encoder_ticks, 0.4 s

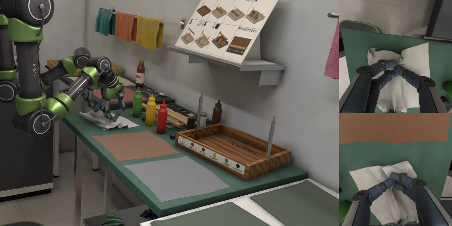R joints -24 -3 127 -13 -86 -163, 447 -87 42, 1 1 -100, -100 -5 -1, 0, tips 0 -11 142, 12 -3 144, -12 2 143. L joints -26 -3 128 -18 -88 -156, 438 82 42, 0 0 -100, 100 5 0, 0, tips 0 6 141, 12 -7 142, -12 4 145. Torso joints 558. Base. Camera -183 -1454 532, 53 80 -28, 84 -53 10
1777,2011,3498,1897,1072,199,0,0,-11,142,12,-3,144,-12,2,143,1747,2011,3501,1839,1041,270,0,0,6,141,12,-7,142,-12,4,145,558,0,0,2048

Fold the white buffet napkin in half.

1768,2022,3551,1870,1064,197,0,0,4,135,12,-16,137,-12,-7,138,1735,2025,3548,1811,1038,252,0,0,-8,134,12,-1,140,-12,17,136,558,0,0,2048
